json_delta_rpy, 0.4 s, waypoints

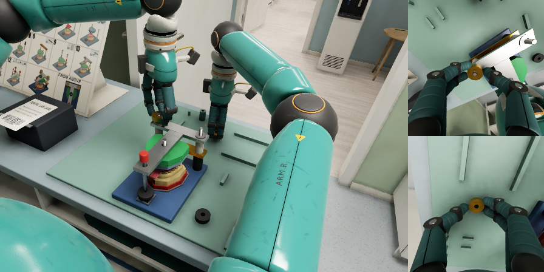R 618 -33 33, -3 -2 -100, -97 -25 4, 26, tips 0 -22 146, 12 20 147, -12 21 147. L 470 50 132, 2 2 -100, -59 -81 -3, 23, tips 0 21 145, 12 -16 146, -12 -22 147. Base. Camera 24 -224 467, 75 29 -60, 41 -91 8

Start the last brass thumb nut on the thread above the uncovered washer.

{"right": {"position": {"x": 0.1, "y": 0.1, "z": -4.5}, "rotation": {"roll": 0.0, "pitch": -0.1, "yaw": 0.1}, "grip": 0.06, "thumb": {"thumb_x": 0.0, "thumb_y": 7.7, "thumb_z": -1.7}, "index": {"index_x": 0.0, "index_y": -7.0, "index_z": -1.6}, "middle": {"middle_x": 0.0, "middle_y": -6.5, "middle_z": 0.0}}, "left": {"position": {"x": -0.7, "y": 4.5, "z": 15.7}, "rotation": {"roll": 0.1, "pitch": 0.1, "yaw": 0.8}, "grip": 0.34, "thumb": {"thumb_x": 0.0, "thumb_y": 9.0, "thumb_z": 0.0}, "index": {"index_x": 0.0, "index_y": -16.2, "index_z": 0.1}, "middle": {"middle_x": 0.0, "middle_y": -7.1, "middle_z": 0.0}}, "base": {"forward": -0.1, "left": 0.0, "turn_left": 0.0}}
